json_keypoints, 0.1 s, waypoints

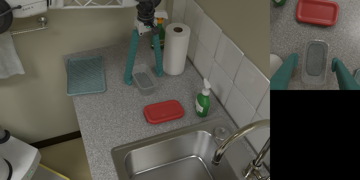R 601 611 58, -1 0 -100, -68 -74 1, 125. Camera 979 -234 955, -31 61 -73, 90 45 0
{"arm": {"points": [601.4, 611.4, 177.5, 649.8, 664.7, 57.1, 551.6, 557.4, 58.0]}}

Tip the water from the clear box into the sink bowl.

{"arm": {"points": [601.0, 610.8, 175.3, 636.0, 650.4, 55.2, 565.3, 571.3, 55.4]}}
